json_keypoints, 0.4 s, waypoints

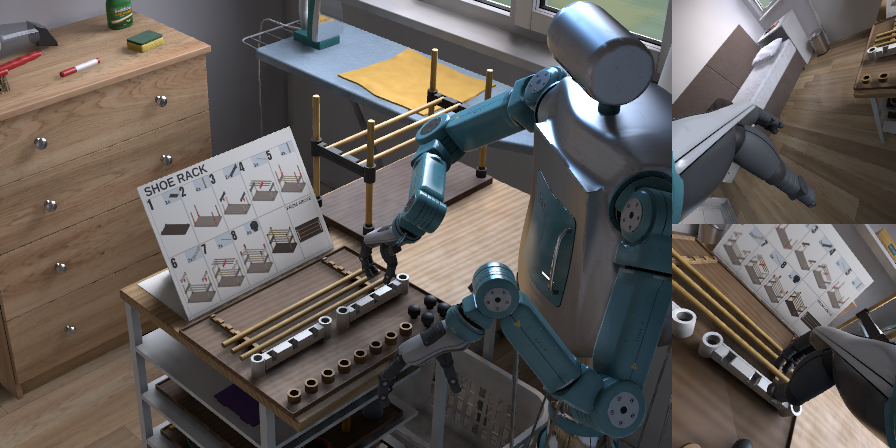R 391 -241 85, 0 -1 -100, 55 -83 0, 27, tips 15 26 124, 24 68 126, 6 68 125. L 444 311 234, 0 0 -100, -100 0 0, 96, tips 15 12 123, 21 -106 124, 4 -106 125. Base. Camera 811 1601 1362, -15 -84 -52, -98 17 0
{"right": {"points": [390.9, -240.1, 204.8, 377.7, -221.2, 84.8, 403.4, -260.2, 84.9], "thumb": [15.1, 26.0, 124.2], "index": [23.7, 67.9, 125.7], "middle": [6.3, 67.7, 125.2]}, "left": {"points": [443.6, 310.6, 354.0, 385.6, 310.7, 234.0, 501.6, 310.7, 234.0], "thumb": [15.2, 12.0, 123.1], "index": [21.2, -105.7, 124.2], "middle": [4.1, -106.2, 125.3]}, "base": [0.0, 0.0, 0.000]}

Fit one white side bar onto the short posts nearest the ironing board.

{"right": {"points": [388.5, -240.8, 166.9, 376.5, -220.9, 46.9, 402.1, -259.7, 46.9], "thumb": [15.2, 25.9, 124.2], "middle": [6.3, 67.8, 125.1]}, "left": {"points": [443.4, 310.6, 353.6, 385.4, 310.6, 233.6, 501.4, 310.6, 233.6]}, "base": [0.1, 0.1, 0.000]}
